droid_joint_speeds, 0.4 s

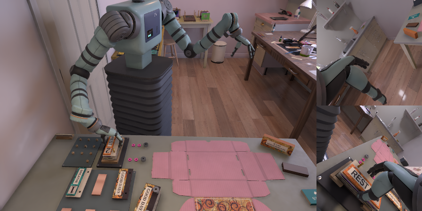R joints -45 13 41 108 99 -83 -52, 65 -476 875, 0 -2 -100, 93 36 -1, 54, tips 13 7 104, 20 74 106, 5 73 106. L joints 37 3 3 104 45 -128 53, 525 184 1116, 0 0 -100, -100 0 0, 81, tips 13 10 103, 18 -89 104, 3 -90 105. Torso joints 401. Base. Camera 525 -971 1519, -34 75 -57, 92 40 -3

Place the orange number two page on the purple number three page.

[0.00, 0.00, -0.01, 0.00, 0.00, 0.01, -0.01, 0.33, 0.000, -0.012, 0.000, 0.000, 0.005, 0.000, 0.000, 0.008, 0.000, 0.01, 0.00, 0.01, 0.00, 0.01, -0.02, 0.00, 0.00, 0.000, 0.000, 0.000, 0.000, 0.000, 0.000, 0.000, 0.000, 0.000, -0.003, 0.000, 0.000, 0.000]
